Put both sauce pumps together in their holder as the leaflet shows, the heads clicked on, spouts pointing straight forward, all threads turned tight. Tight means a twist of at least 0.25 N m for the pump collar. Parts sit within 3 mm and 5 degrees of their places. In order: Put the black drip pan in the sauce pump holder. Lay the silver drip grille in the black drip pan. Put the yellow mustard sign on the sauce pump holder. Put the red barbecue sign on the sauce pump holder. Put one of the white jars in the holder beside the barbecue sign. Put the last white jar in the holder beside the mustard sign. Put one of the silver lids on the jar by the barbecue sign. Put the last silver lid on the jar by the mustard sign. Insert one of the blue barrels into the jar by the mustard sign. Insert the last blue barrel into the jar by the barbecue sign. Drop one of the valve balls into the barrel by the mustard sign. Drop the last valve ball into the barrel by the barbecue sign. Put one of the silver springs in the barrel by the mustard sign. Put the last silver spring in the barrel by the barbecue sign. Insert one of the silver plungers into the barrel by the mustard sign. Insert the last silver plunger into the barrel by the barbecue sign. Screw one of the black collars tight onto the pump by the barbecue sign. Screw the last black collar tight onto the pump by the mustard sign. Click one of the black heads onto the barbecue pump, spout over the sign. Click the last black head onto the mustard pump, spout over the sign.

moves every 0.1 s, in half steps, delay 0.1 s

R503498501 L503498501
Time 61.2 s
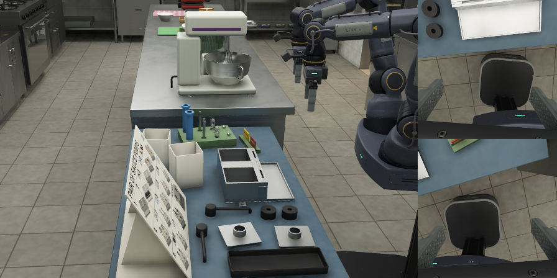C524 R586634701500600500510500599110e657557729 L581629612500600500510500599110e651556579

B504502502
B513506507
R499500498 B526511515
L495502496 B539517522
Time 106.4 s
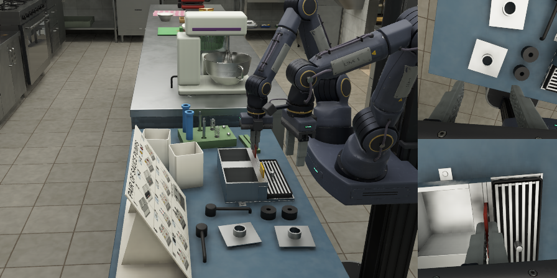C524 R542682640500600500600500510003e579561672 L559641536500600500473500596058e631557551

R503518501
R501506502
hold
hold
R501500502500500500515
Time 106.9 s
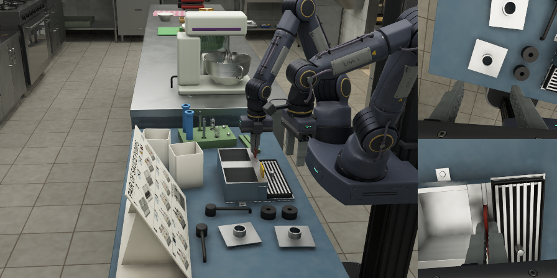C524 R542684640500600500600500510003e577562670 L559641536500600500473500596058e631557551

hold
hold
hold
hold
hold
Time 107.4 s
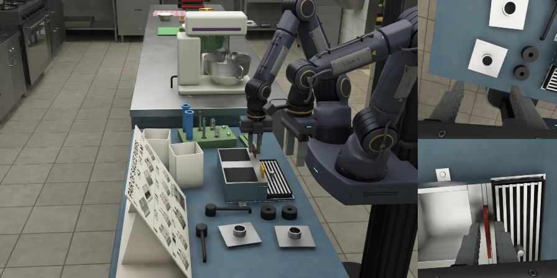C524 R542685640500600500600500510018e577562670 L559641536500600500473500596058e631557551

R503498501
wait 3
R499470503
R492444502500496500510
R466444506503484501500
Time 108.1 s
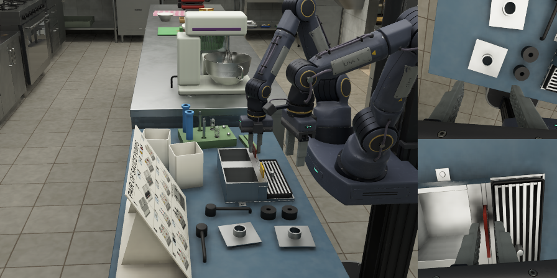C524 R542683640500600501600500510018e578561671 L559641536500600500473500596058e631557551

R439464511505470501519
R422480514508462502500
R418484514508460502518
R419486513507460503500
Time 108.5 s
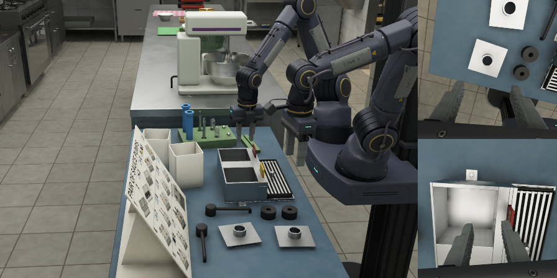C524 R531674642499600503596500528037e577561675 L559641536500600500473500596058e631557551

R419484513507460503509
R418484511508460505500
R418486511506462506509
R419486513506460506500
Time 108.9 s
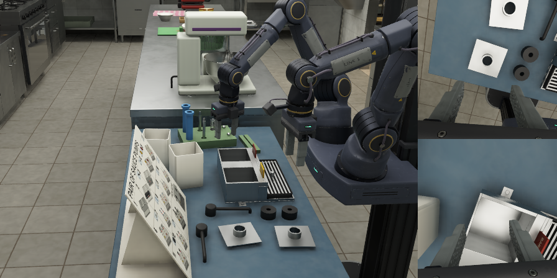C524 R514671644495600508584500554055e570566674 L559641536500600500473500596058e631557551

R419484513506460506510
R418484511506460506500e463528508
R417486510504462507509
R418486511504462507500
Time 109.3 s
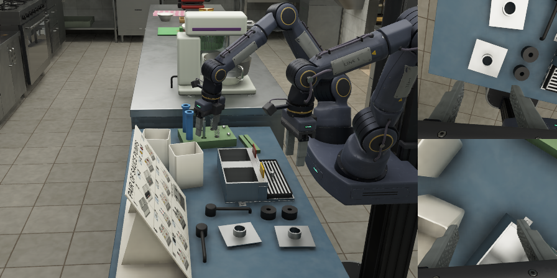C524 R497668647489599510565500576074e562571675 L559641536500600500473500596058e631557551

R418484511505460509509
R418484511503460510500
R417484510502460508509
R417484510502460508500
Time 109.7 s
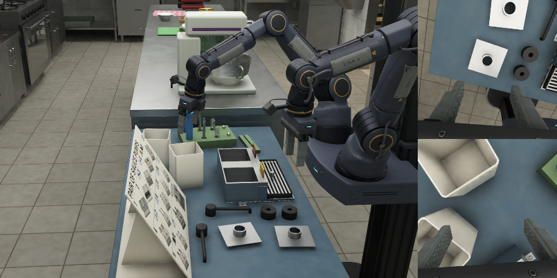C524 R477665649481598508539500592099e553580677 L559641536500600500473500596058e631557551

R417486510502460508509
R420492510501462509500
R430502507500466507500
R452522505501476506500
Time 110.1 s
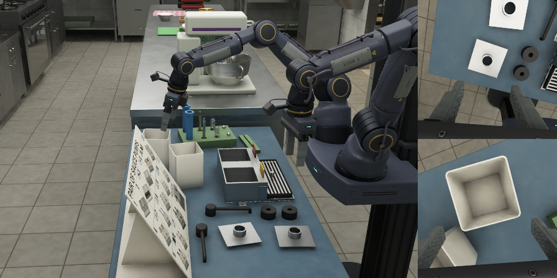C524 R462663650475597504515500599110e547587677 L559641536500600500473500596058e631557551

R480538502
R497528502499498503500
R501510502
hold
